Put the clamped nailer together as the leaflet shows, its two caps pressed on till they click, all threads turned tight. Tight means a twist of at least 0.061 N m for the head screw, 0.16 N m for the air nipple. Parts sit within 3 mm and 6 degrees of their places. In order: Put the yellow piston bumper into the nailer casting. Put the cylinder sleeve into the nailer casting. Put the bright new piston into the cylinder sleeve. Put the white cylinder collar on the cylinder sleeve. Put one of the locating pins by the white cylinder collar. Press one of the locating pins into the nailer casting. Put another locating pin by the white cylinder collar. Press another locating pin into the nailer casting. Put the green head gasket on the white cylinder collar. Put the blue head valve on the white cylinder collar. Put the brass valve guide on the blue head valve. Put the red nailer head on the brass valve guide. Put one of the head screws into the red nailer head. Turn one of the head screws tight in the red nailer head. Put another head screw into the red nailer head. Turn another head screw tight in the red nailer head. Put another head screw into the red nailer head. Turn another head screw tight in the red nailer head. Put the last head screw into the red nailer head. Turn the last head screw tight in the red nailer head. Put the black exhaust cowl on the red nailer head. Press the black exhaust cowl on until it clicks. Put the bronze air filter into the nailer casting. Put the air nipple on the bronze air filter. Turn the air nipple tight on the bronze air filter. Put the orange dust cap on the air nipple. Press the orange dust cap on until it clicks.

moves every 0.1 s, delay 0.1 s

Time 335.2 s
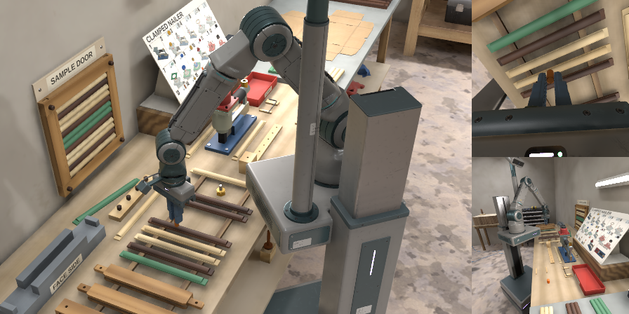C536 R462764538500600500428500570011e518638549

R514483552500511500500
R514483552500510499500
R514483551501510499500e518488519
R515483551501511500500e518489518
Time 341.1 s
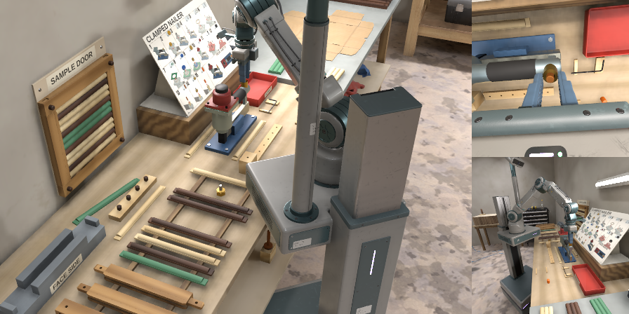C536 R507755706500600500541500591022e515655629

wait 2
R500494500
R501489497500501500515
R507487482500505500500
R513491465500510500524e502478472
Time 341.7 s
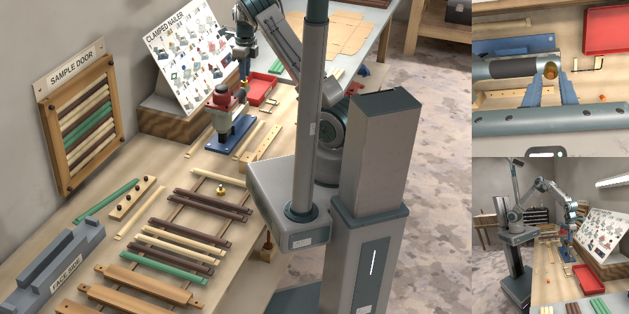C536 R507752705500600500542500591036e515654628

R517498453500514500500
R519506449500516500500
R518511448500516500500
R515512447499516500500e504483471
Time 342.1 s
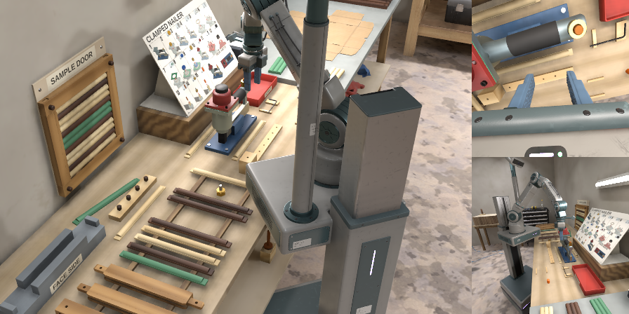C536 R515752686500600501559500580048e517644616

R507513446499517500500
R499514446500517500500
R490514447500517499500
R483513448499516499500
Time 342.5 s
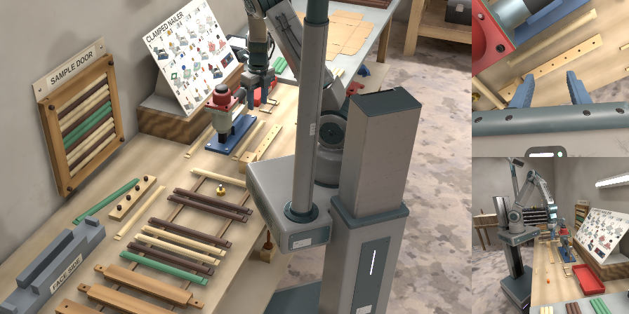C536 R517758663499600501577500564048e519637603

R478513450499516500500e491497469
R477512450500516500500e490499468
R477512450500516500500e491501467
R476513450500516500500e492502468
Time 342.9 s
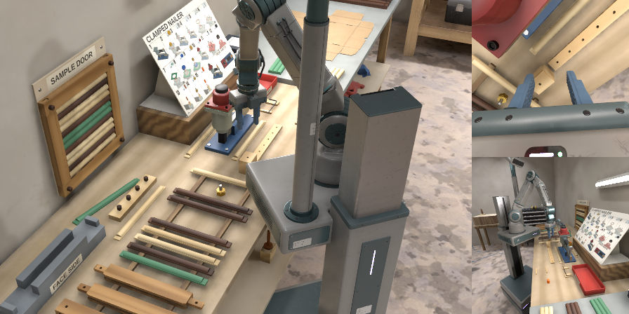C536 R508763642500600501590500544048e516636590

R477513451499516500500e492503468
R477512450499515500500e492504467
R477513450500516501500e493505466
R476514450500516501500
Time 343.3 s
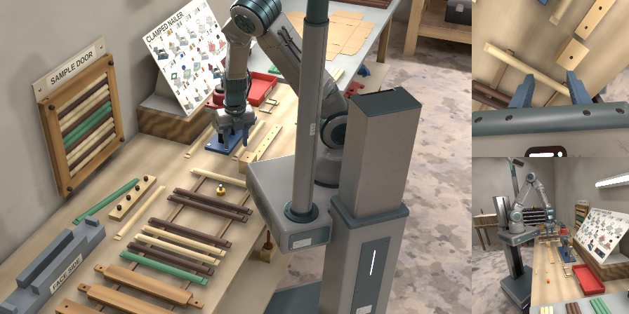C536 R497770618500600500598500519048e512638572

R477517452500515500500
R479520455499514500500
R485524468499510500500
R492524482500506501500
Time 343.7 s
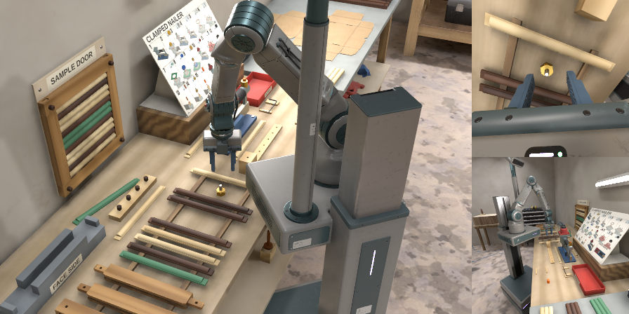C536 R489777601500600500600500501048e508641562

R497516493
hold
hold
hold
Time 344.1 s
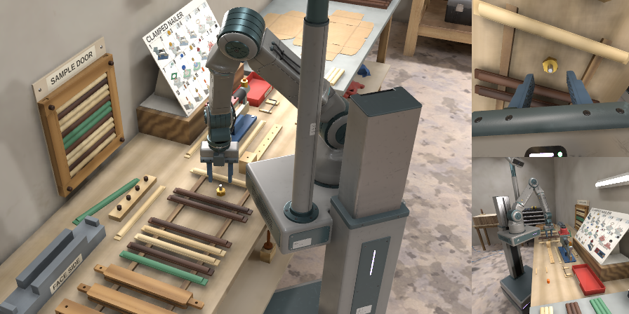C536 R488782598500600500600500497048e504645561

hold
hold
R500510501e491508502
R501519502500500500497
R501522502
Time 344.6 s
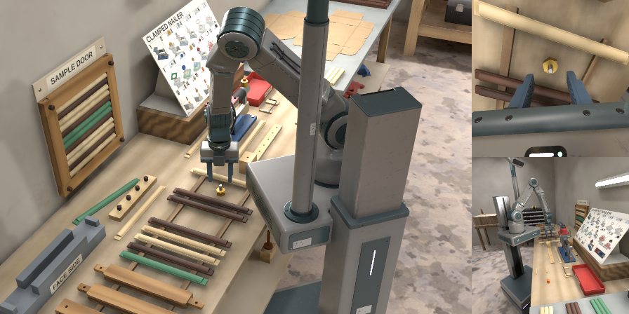C536 R488783598499600500600501497048e503646562

R500518501
R500517500500500500497
R500516500
R500510500
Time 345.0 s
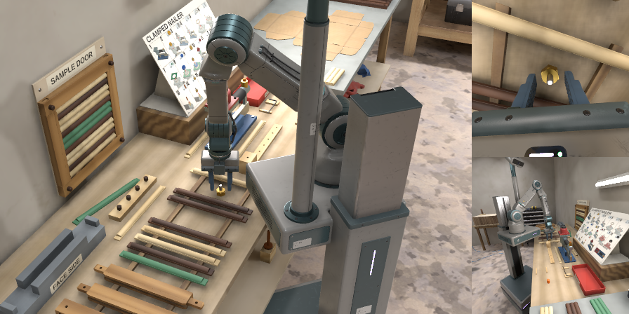C536 R488792599500600500600500497042e496652566

hold
hold
hold
R500499500500500500460
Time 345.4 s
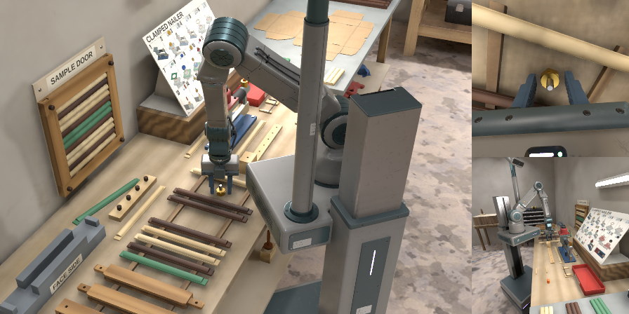C536 R488794599500600500600500497042e495654568

R500499500500500500460
R500500500500500500473
hold
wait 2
R500485500
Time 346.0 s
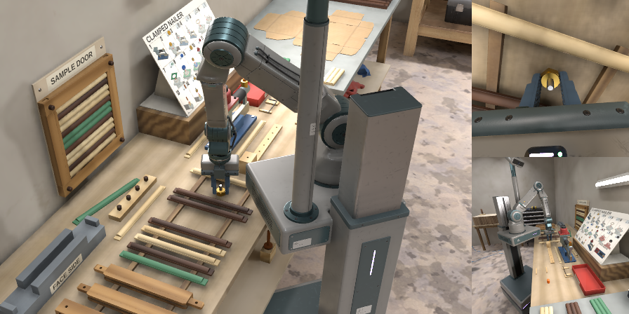C536 R488794599500600500600500497027e495654568

R501469501e522478486
R504458508500498500500e529473485
R507456517500494500500e531473492
R511459529500491500500
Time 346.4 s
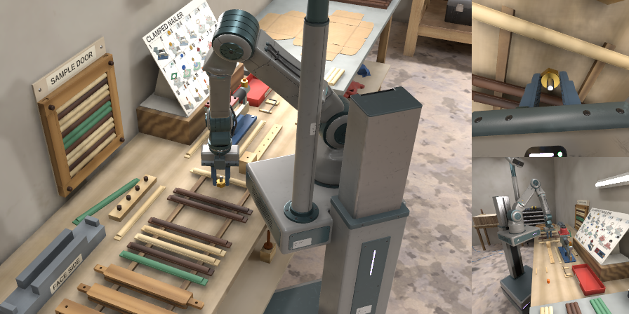C536 R489784600500600500600500499027e502646564

R515464538500488499500
R516469543500486499500
R517472545500485500500
R518473546500485500500
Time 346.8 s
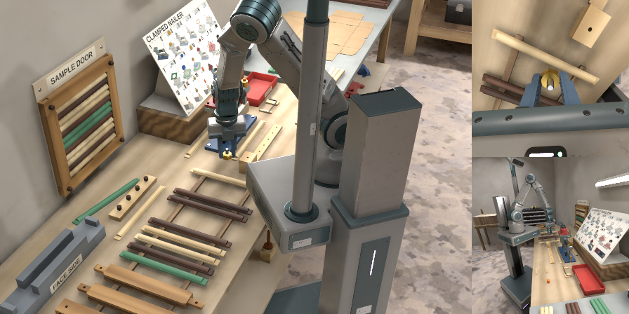C536 R494768614500600500599500515027e513637569

R517473546500485500500e513492520
R517474545500486499500
R516474546501486500500
R515474547501485500500
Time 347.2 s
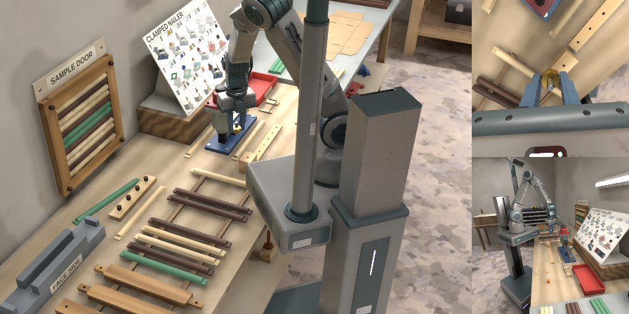C536 R501757633500600499593500536027e519633578

R513475548500485500500
R509479550500484500500
R507483552500484500500e494507528
R504488554500484500500e489512531
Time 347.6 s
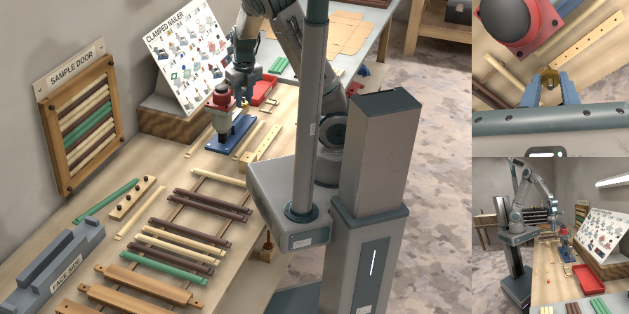C536 R507746656500600499581500558027e522633592

R501493555501483500500e488516535
R500497556501483500500e489518538
R500499555501483500500e491520540
R500500555500483500500e494522541
